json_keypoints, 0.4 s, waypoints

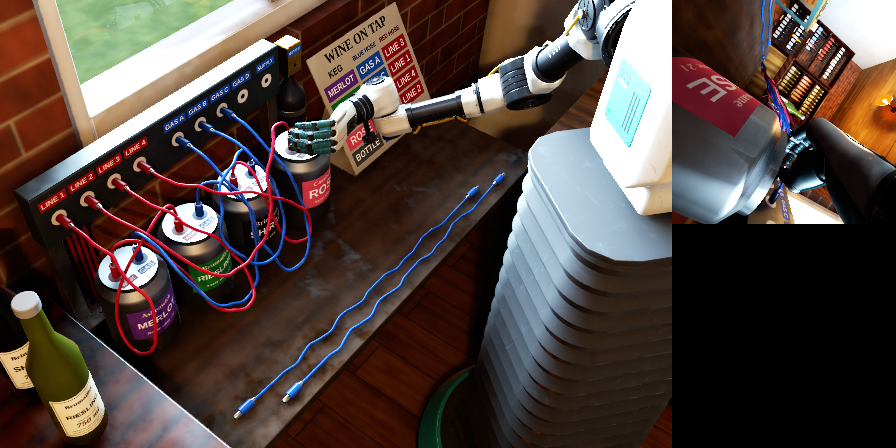R 516 -397 218, 100 -8 -5, 9 100 2, 9, tips 15 35 124, 21 60 125, 3 58 125, -13 55 122, -27 56 110. Base. Camera 668 773 1187, -14 -68 -72, -98 19 1
{"arm": {"points": [396.2, -387.4, 224.0, 514.4, -411.7, 217.8, 516.8, -383.2, 218.4], "thumb": [14.6, 35.4, 123.9], "index": [20.7, 60.0, 125.3], "middle": [3.3, 58.1, 125.1], "ring": [-12.9, 55.4, 122.4], "little": [-27.2, 55.6, 109.6]}, "base": [0.0, 0.0, 0.000]}

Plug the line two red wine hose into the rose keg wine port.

{"arm": {"points": [396.4, -386.4, 227.5, 515.0, -406.5, 221.3, 516.7, -386.6, 221.8], "thumb": [18.5, 64.3, 112.0], "index": [19.5, 42.7, 119.8], "middle": [4.2, 49.1, 122.1], "ring": [-12.2, 50.9, 121.4], "little": [-27.4, 53.3, 109.6]}, "base": [-0.1, -0.1, 0.000]}
